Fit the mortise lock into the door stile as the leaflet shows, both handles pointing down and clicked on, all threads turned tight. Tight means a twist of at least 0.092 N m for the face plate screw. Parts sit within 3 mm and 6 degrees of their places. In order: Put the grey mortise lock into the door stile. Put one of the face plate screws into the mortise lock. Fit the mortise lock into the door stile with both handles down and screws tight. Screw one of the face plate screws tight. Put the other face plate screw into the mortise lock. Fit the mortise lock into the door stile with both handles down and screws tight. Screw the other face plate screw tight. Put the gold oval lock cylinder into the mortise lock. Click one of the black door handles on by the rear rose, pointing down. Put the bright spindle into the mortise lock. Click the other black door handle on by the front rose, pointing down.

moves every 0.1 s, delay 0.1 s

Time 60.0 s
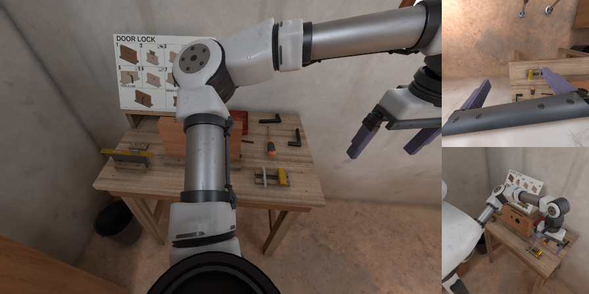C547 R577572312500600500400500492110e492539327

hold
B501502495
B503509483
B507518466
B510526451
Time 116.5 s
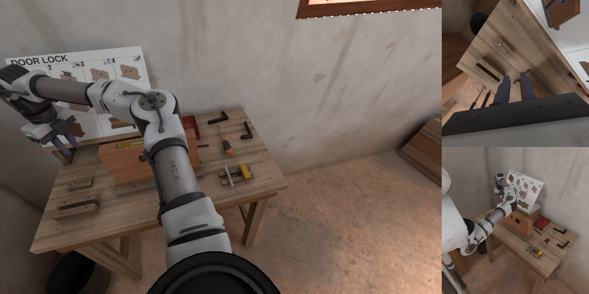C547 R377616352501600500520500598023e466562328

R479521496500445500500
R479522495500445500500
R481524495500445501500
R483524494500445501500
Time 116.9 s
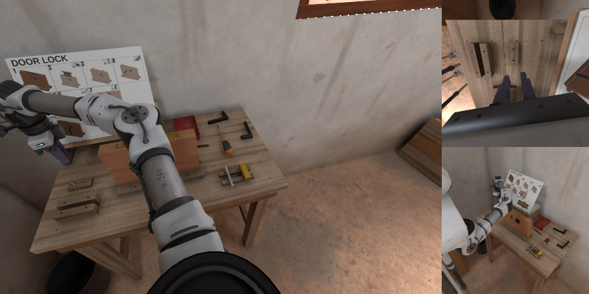C547 R369625350500600499444501583023e456568325

R485526494500446500500
R486527493501446500500
R489530493501446500500
R491531494500450500500
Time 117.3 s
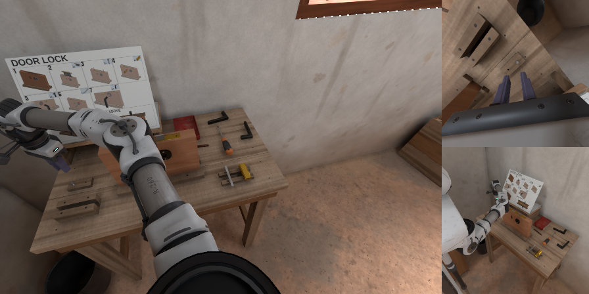C547 R363635348500600499404500529023e450574322

R495529497500464500500
R498524499500480500500
R500514500500492500500
hold
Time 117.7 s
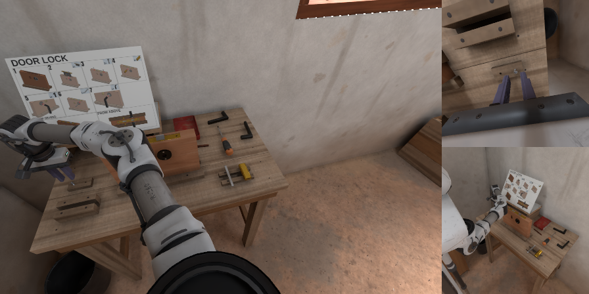C547 R361647346500600499403500474023e447581321

hold
hold
R500506500
R500513500
R500516500
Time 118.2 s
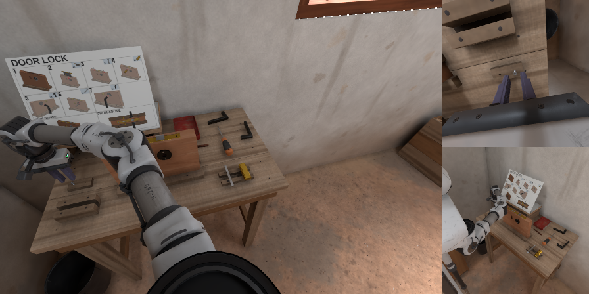C547 R360648346500600499403500474023e447582320

R500512500
R500507500
hold
hold
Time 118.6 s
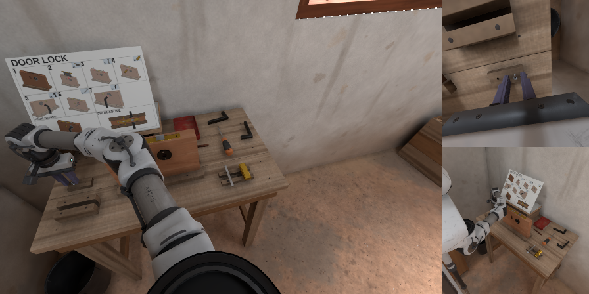C547 R361654346500600499403500474023e447584320

R500500500500500500478
hold
hold
hold
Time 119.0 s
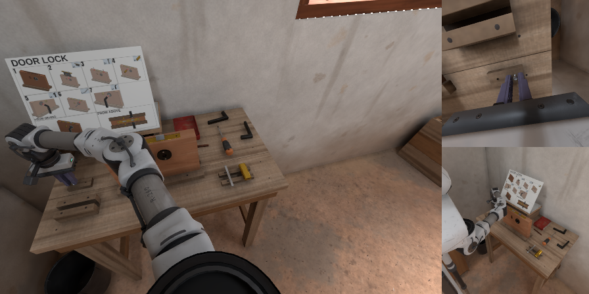C547 R360654346500600499403500474009e447584320

hold
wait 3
R500488500
R501477500
R506471502
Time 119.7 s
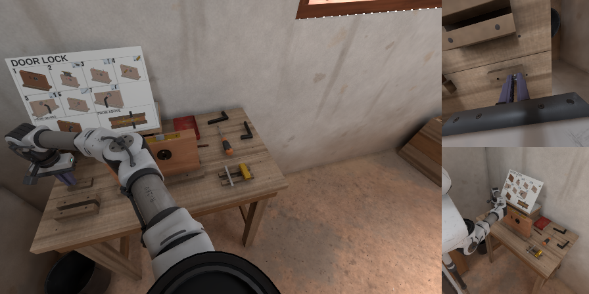C547 R361652346500600499403500474008e447583320

R514472505
R526471511
R535470514
R541470516
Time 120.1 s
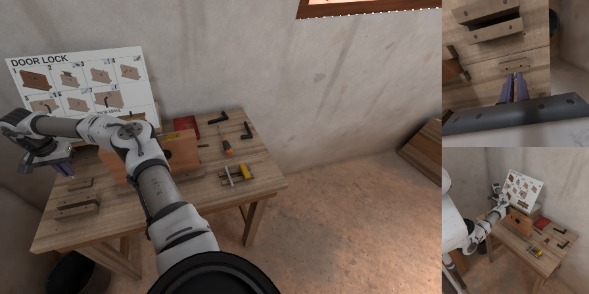C547 R366640348500600500404499474008e454577325

R543471516
R544473516e542489514
R544474516
R544474515
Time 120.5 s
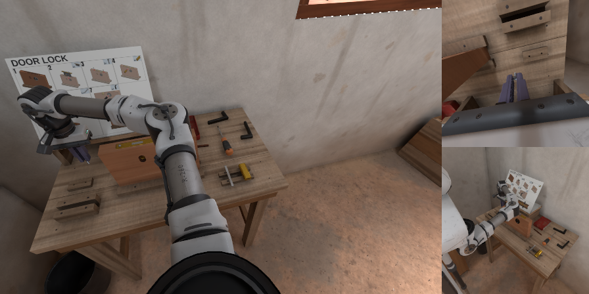C547 R384628355499600500403499474008e472571332

R544474515
R545475514
R546475513
R547476512
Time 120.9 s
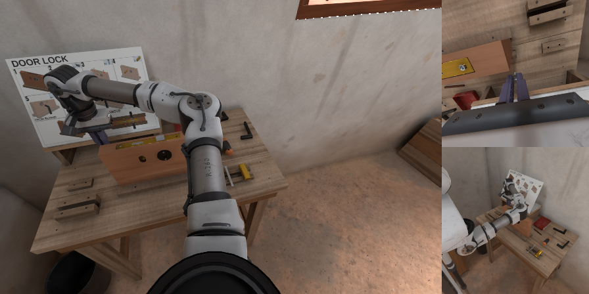C547 R403617361499600500404499474008e489566334

R547477512
R547477510
R548479508
R549480506
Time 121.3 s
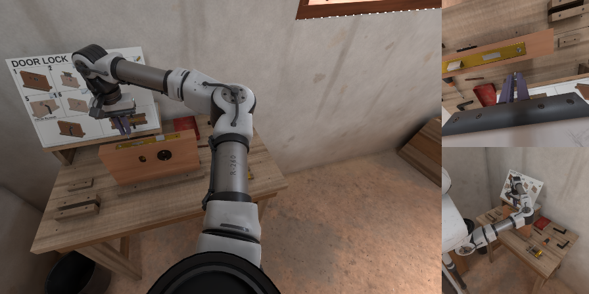C547 R422607366499600500404499474008e506561333

R551483503
R551486499
R552491496
R548497492
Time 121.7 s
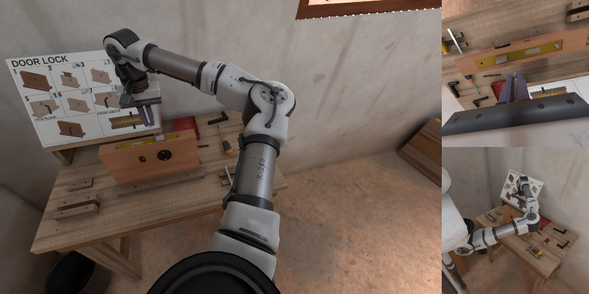C547 R444600367499600500404499474008e524558329

R541503490e538497481
R526509492500500499500e524492485
R512512496e511494492
R503509498
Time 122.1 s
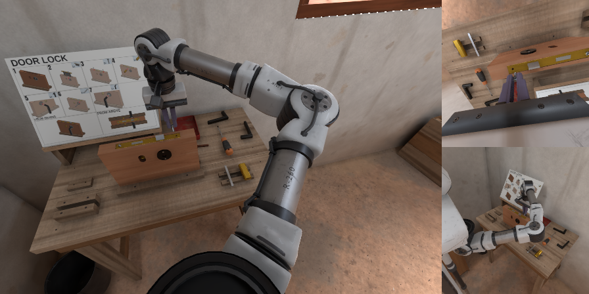C547 R460600364499600500404499474008e539556322

hold
hold
hold
hold
R500502501
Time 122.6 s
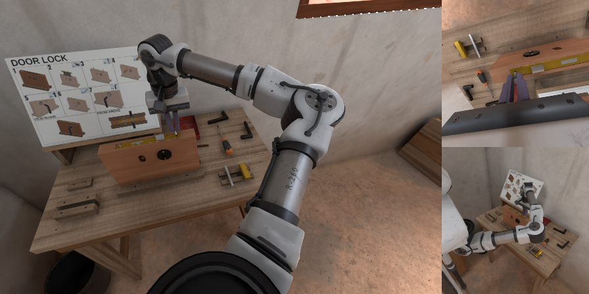C547 R461602364500600500404500474008e540556321

R500504501500500501500
R500506501
R501506500
R500506500
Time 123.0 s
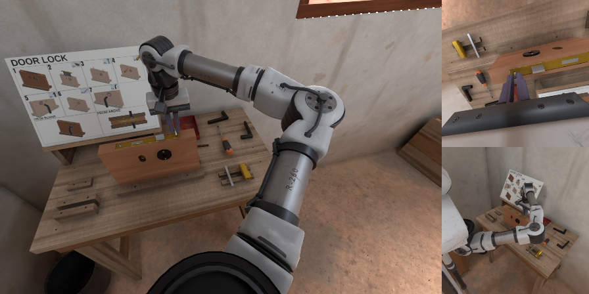C547 R461604364499600500404499474008e541557321

R500506500
R500506500
R500505500
R500505500
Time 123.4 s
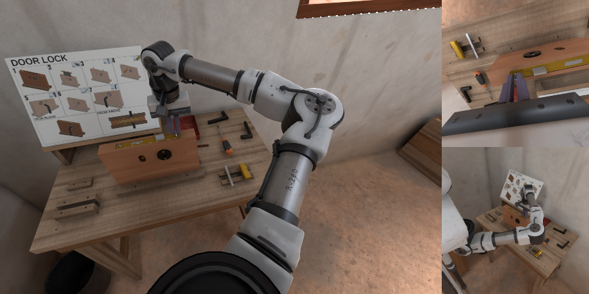C547 R461606364499600500404499474008e541558321

R500505500
hold
R500500500
hold
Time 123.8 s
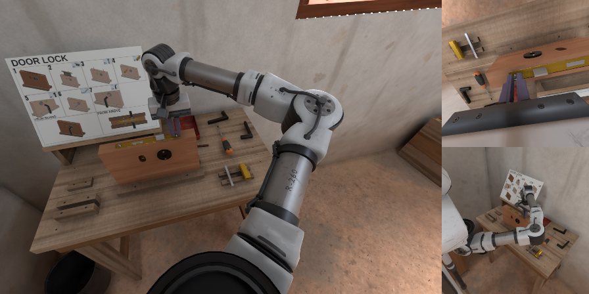C547 R461607364499600500404499474008e541559321

hold
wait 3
R500500500499524500500
R500500500499548500500
R500500500500558500500
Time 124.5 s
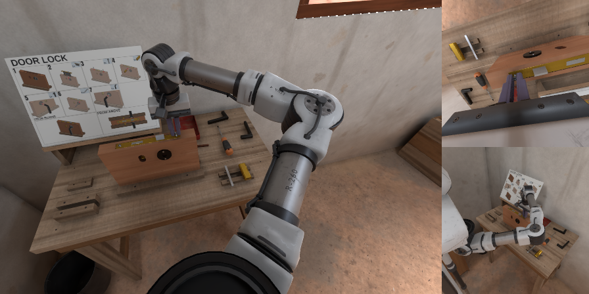C547 R461607364499600500403499477008e541558321

R501500500500558501500
R501500500500559501500
R501500500499559500500
R500500500499559500500
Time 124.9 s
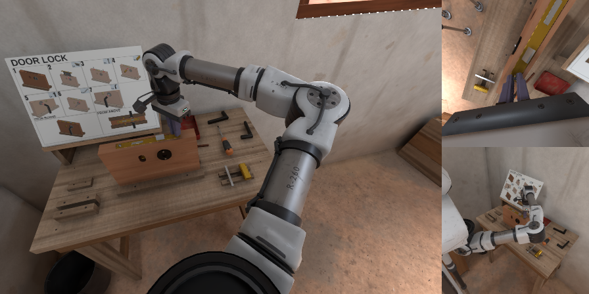C547 R461607364498600500424499565008e541553320

R500500500500559500500
R500500500500559500500e499496499
R501500500499559500500
R501500500499559500500e499495499
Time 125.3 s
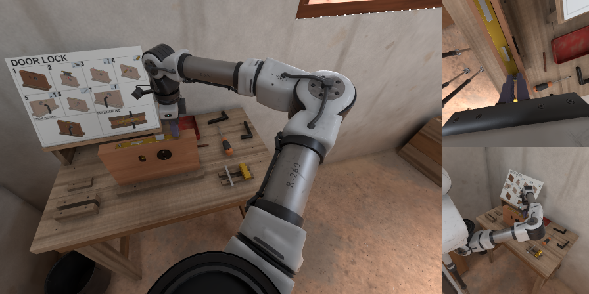C547 R461607364499600500499500600008e541549318

R501500500500559500500e499501501
R501500500500559500500
R501500500500559500500e500503501
R501500500500559500500e500503501
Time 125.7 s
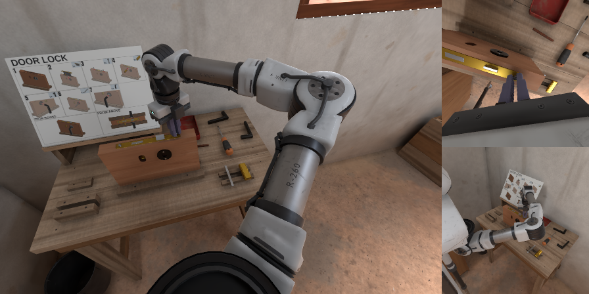C547 R461607364499600500567500574008e541548318

R501500500499559500500
R501500500499559500500e499501501
R501500500500560500500e500502501
R501500500500560500500
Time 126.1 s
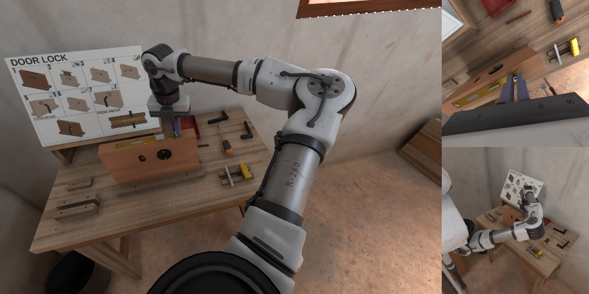C547 R461607364499600500599501488008e540548318

R501500500499559500500e500500500
R501500500499559500500
R501500500500559500500e499494498
R501500500500559500500
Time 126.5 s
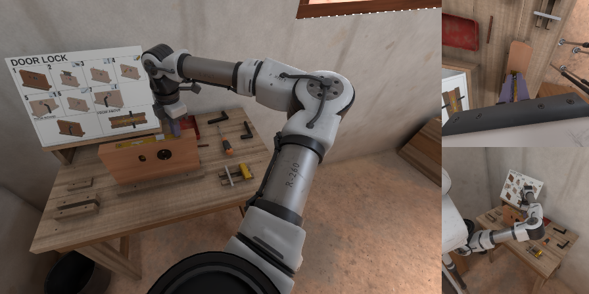C547 R461607364499600500555500417008e540548318

R501500500499555500500
R501500500499535500500
R501500500500514500500
hold
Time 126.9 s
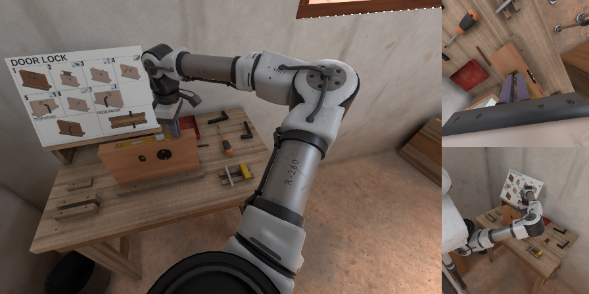C547 R461607364499600499487499401008e539543317

hold
R501499500500500500510
R501499500500500500508
hold
hold
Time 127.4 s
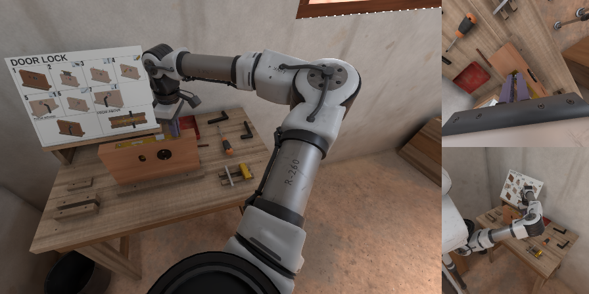C547 R461607364499600500484499401012e539543317

R499500500500495499500
R499501500500475499500
R500501500500454500500
R500500500500442500500
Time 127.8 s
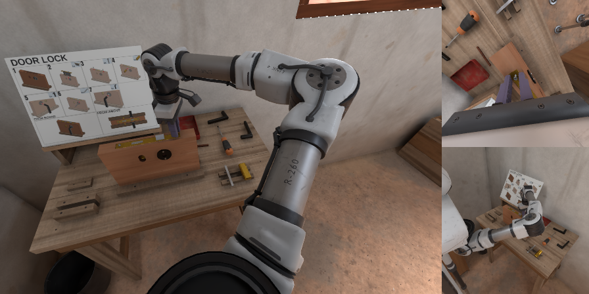C547 R461607364500600500498500400016e539543317

R500500500501440500500
R499500500501440500500
R500500500501440499500
R500500500500440499500e502517505
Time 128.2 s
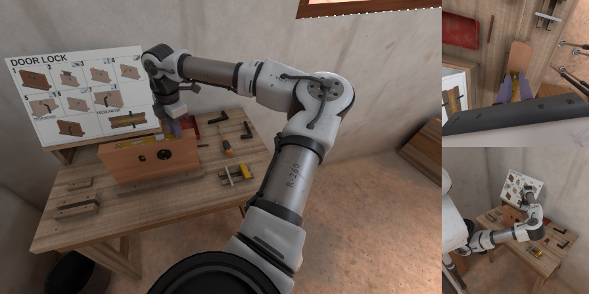C547 R461607364499600500574501432016e541550319

R500500500500440500500
R500501501500440500500
R500501500501440500500
R500500500501440500500
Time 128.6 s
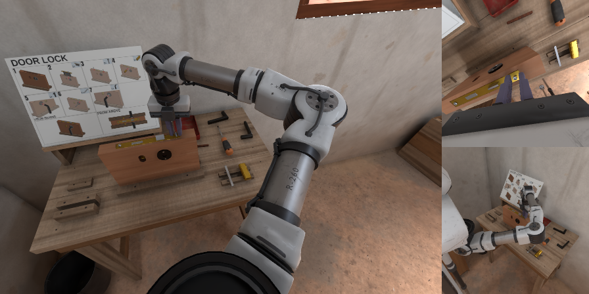C547 R461608364499600500599501513016e541556320

R500500500500440499500
R500500500500440499500
R500500500501440500500
R500500500501440500500
